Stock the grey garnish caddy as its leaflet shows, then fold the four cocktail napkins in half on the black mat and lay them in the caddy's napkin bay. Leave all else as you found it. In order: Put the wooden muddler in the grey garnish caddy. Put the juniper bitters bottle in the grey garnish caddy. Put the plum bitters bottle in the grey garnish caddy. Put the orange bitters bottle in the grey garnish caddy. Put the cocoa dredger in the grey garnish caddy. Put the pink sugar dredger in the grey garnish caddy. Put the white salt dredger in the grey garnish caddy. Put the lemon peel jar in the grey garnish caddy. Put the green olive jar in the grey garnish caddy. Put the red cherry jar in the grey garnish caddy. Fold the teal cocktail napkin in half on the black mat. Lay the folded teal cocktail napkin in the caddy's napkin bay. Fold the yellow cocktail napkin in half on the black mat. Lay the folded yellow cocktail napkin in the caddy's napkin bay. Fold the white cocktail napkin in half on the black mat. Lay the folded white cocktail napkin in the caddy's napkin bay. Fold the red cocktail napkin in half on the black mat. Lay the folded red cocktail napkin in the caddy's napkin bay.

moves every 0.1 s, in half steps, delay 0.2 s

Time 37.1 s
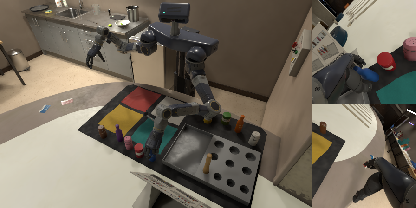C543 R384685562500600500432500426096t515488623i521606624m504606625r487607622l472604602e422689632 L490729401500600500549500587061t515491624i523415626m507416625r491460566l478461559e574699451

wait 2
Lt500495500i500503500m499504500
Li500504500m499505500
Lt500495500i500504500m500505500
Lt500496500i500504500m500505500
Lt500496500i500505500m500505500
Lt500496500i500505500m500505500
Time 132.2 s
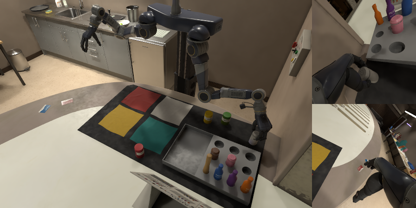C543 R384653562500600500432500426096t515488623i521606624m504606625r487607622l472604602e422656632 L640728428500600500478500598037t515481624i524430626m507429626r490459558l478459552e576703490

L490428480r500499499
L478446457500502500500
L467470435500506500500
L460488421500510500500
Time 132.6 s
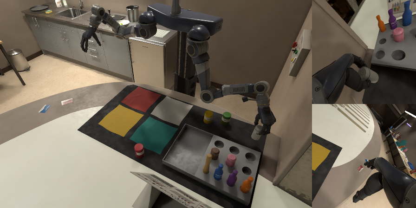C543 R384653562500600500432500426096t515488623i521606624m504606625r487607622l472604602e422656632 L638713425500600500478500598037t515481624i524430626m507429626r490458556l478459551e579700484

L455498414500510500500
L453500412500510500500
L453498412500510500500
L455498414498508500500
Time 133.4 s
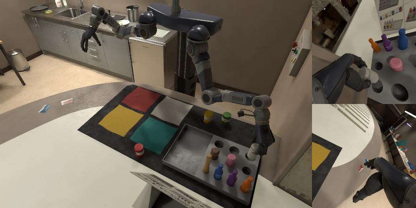C543 R384653562500600500432500426096t515488623i521606624m504606625r487607622l472604602e422656632 L619712390500600501491499600037t515481624i524430626m507429626r490458556l478459551e577691471

L486534475
L494538491
L498532500
L502520502
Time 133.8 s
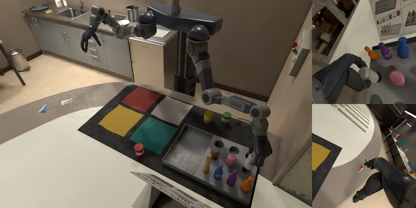C543 R384653562500600500432500426096t515488623i521606624m504606625r487607622l472604602e422656632 L614716379500600501495499600037t515481624i524430626m507429626r490458556l478459551e576688467

hold
L502500502
hold
hold
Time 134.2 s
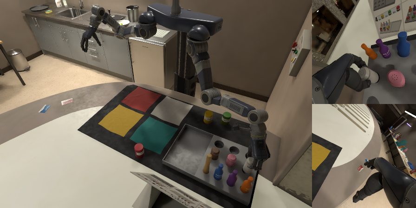C543 R384653562500600500432500426096t515488623i521606624m504606625r487607622l472604602e422656632 L613721379500600500495500600037t515481624i524430626m507429626r490458556l478459551e576689468

hold
L500500500
L500504500
L500506500
L500508502
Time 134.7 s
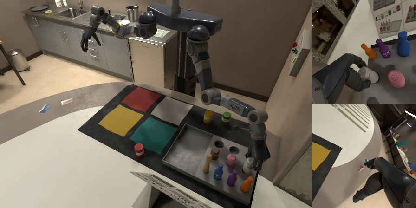C543 R384653562500600500432500426096t515488623i521606624m504606625r487607622l472604602e422656632 L613722378500600500495500600037t515481624i524430626m507429626r490458556l478459551e576689468

L502510502
L502510502
L502508502
L500508502
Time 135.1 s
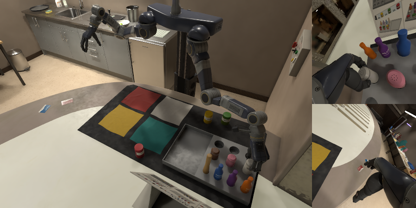C543 R384653562500600500432500426096t515488623i521606624m504606625r487607622l472604602e422656632 L613725378500600500495500600037t515481624i524430626m507429626r490458556l478459551e576690468

L500508502
L502508502
L502508502
L502510502
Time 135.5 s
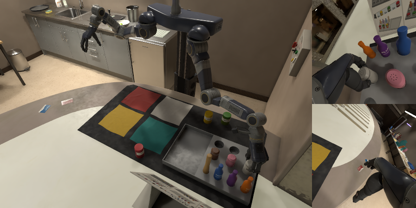C543 R384653562500600500432500426096t515488623i521606624m504606625r487607622l472604602e422656632 L613727378500600500495500600037t515481624i524430626m507429626r490458556l478459551e576690469

L500510502
L500508502
L500508502
L501510504
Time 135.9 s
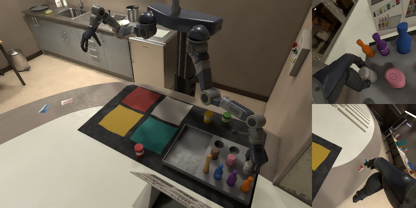C543 R384653562500600500432500426096t515488623i521606624m504606625r487607622l472604602e422656632 L613729378500600500495500600037t515481624i524430626m507429626r490458556l478459551e575690469

L501510504
L501508504
hold
L502498502
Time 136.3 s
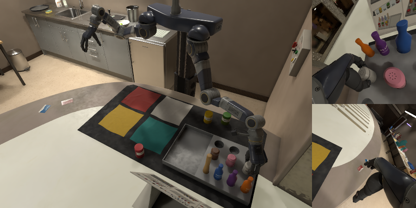C543 R384653562500600500432500426096t515488623i521606624m504606625r487607622l472604602e422656632 L613731378500600500495500600037t515481624i524430626m507429625r490458556l478459551e575691469

hold
hold
hold
hold
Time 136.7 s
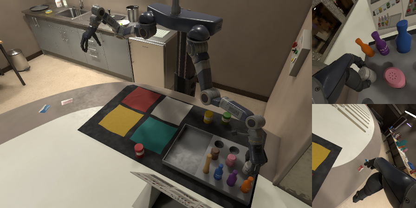C543 R384653562500600500432500426096t515488623i521606624m504606625r487607622l472604602e422656632 L613730378500600500495500600037t515481624i524430626m507429626r490458556l478459551e575691469

hold
L502500502t501489499i500506499m499506499
Lt501500500i500501500m500501500
Lt500501500i500498500m500498500
Lt500502500i499497500m501497500
Lt500503500i500496500m500496500
Lt500507500i500490500m500491500r500501502l500501501
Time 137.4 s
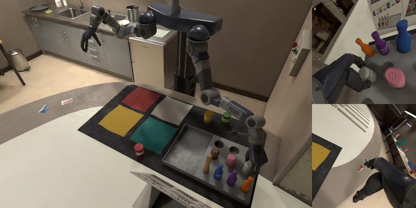C543 R384653562500600500432500426096t515488623i521606624m504606625r487607622l472604602e422656632 L613731378500600500495500600041t515484624i524427626m507427626r490458556l478459551e575691469

Lt500510500i500487500m500487500r500503503l501502505
Lt500507500r500501506l500501504
Lr500501504l500501503
Lr500500503l501501504
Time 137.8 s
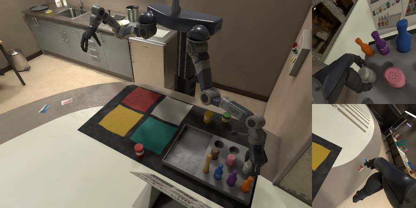C543 R384653562500600500432500426096t515488623i521606624m504606625r487607622l472604602e422656632 L613731378500600500495500600063t515493625i524415626m507414626r490460560l478460554e575691469

Lr500500502l501501504
Lr500500502
Lr500500502
Lr500500502l500500501
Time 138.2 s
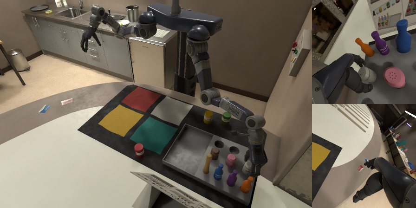C543 R384653562500600500432500426096t515488623i521606624m504606625r487607622l472604602e422656632 L613731378500600500495500600065t515494625i524414626m507413626r490460564l479461559e575691469

Lr500500502
L500490502t500507500i500492500m500493500
L500474502
L500452502
L502432502
L499424508500502500500
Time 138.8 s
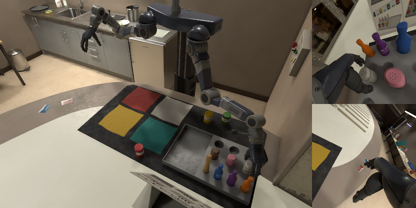C543 R384653562500600500432500426096t515488623i521606624m504606625r487607622l472604602e422656632 L613727378500600500495500600078t515499625i524406626m507407626r490460566l479461559e575690469

L494428521
L486448542502504500500
L477476567502508500500
L472496582500512500500
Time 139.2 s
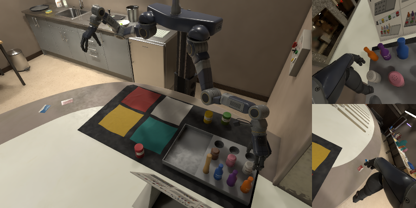C543 R384653562500600500432500426096t515488623i521606624m504606625r487607622l472604602e422656632 L612712381500600500496500600080t515501625i524406626m507406626r490460566l479461559e575689468

L471502588500512502500
L471502590502512502500
L471504590502512500500
L471504588502512500500
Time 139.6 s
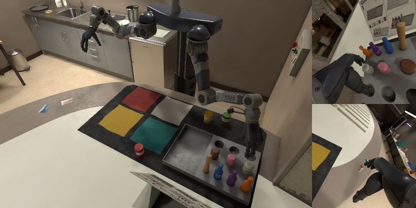C543 R384653562500600500432500426096t515488623i521606624m504606625r487607622l472604602e422656632 L607710396500600500502500600080t515501625i524406626m507406626r490460566l479461559e572697476

L471504588502510502500
L471504588502510502500
L471504588502512500500
L471504588502512500500
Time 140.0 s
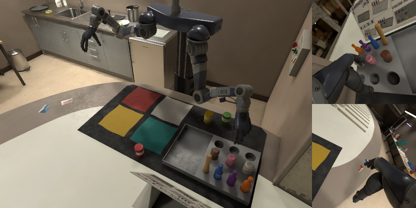C543 R384653562500600500432500426096t515488623i521606624m504606625r487607622l472604602e422656632 L599711417500600500511500599080t515501625i524406626m507406626r490460566l479461559e566706491

L473506589502510502500
L473506589500510502500
L473504589500512502500
L472504586502512502500
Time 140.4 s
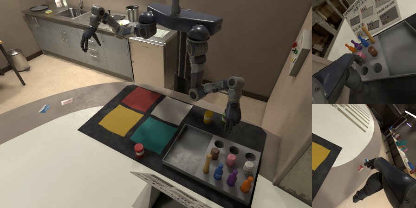C543 R384653562500600500432500426096t515488623i521606624m504606625r487607622l472604602e422656632 L594711434501600500519500598080t515501625i524406626m507406626r490460566l479461559e563709501

L472504586502510500500
L472504586502510500500
L474504587502510502500
L477506579502512502500
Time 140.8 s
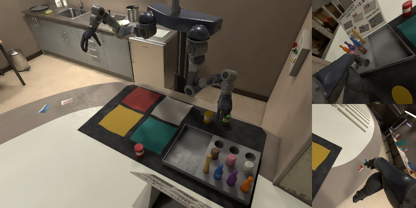C543 R384653562500600500432500426096t515488623i521606624m504606625r487607622l472604602e422656632 L587712453501600500526500596080t515501625i524406626m507406626r490460566l479461559e556711516

L479508567502510500500
L484518550500508500500
L494534531
L499538516
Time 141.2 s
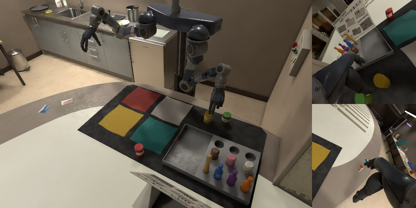C543 R384653562500600500432500426096t515488623i521606624m504606625r487607622l472604602e422656632 L581713470501600500534500594080t515501625i524406626m507406626r490460566l479461559e548709530

L501534504
L502522500
L504510501
hold
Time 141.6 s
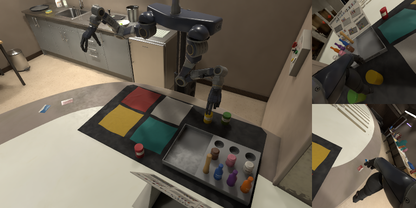C543 R384653562500600500432500426096t515488623i521606624m504606625r487607622l472604602e422656632 L580720474500600500536500593080t515501625i524406626m507406626r490460566l479461559e542706539

hold
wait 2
L502500498
L505500497
hold
